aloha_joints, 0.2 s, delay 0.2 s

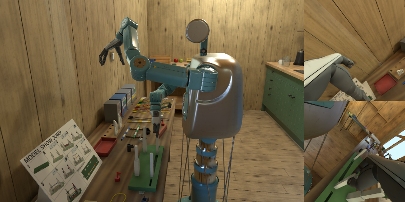R joints 53 18 -81 111 55 -61 -6, 292 76 140, 0 1 -100, -4 100 1, 2, tips 16 35 124, 16 58 124, 7 45 62. L joints 100 4 -47 77 45 -115 50, 541 40 547, 0 0 -100, -100 0 0, 96, tips 15 12 123, 21 -106 124, 4 -106 125. Torso joints 364. Base. Camera 149 1280 725, 13 -94 -30, -99 -14 -1
[1.750, 0.070, -0.814, 1.342, 0.793, -2.011, 0.868, 1.00, 0.015, 0.012, 0.123, 0.021, -0.106, 0.124, 0.004, -0.106, 0.125, 0.925, 0.314, -1.408, 1.941, 0.955, -1.069, -0.104, 0.02, 0.016, 0.035, 0.124, 0.016, 0.058, 0.124, 0.007, 0.045, 0.062, 0.364, 0.000, 0.000, 0.000]

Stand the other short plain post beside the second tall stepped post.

[1.750, 0.070, -0.814, 1.342, 0.793, -2.010, 0.868, 1.00, 0.015, 0.012, 0.123, 0.021, -0.106, 0.124, 0.004, -0.106, 0.125, 0.914, 0.313, -1.415, 1.926, 0.948, -1.053, -0.115, 0.00, 0.016, 0.035, 0.124, 0.016, 0.059, 0.124, 0.007, 0.045, 0.062, 0.364, 0.000, 0.000, 0.000]
